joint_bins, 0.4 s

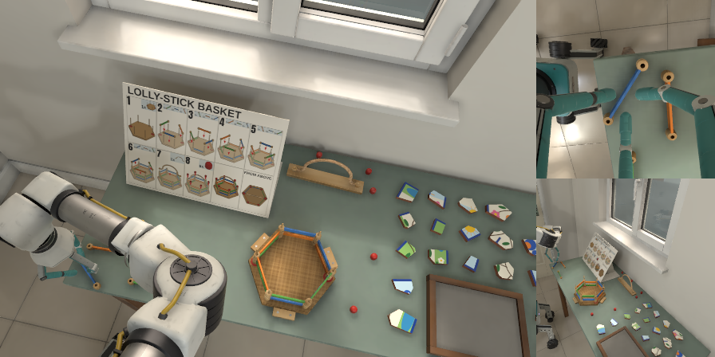R joints 60 6 -96 84 -119 79 -71, 365 139 47, 0 0 -100, 90 -44 0, 27, tips 0 -20 199, 18 10 200, -17 10 200. Torso joints 458. Base. Camera 287 -320 972, 46 12 -88, 36 -93 6

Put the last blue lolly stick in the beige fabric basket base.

128 128 128 128 128 128 128 40 128 128 128 128 128 128 128 128 128 128 128 128 128
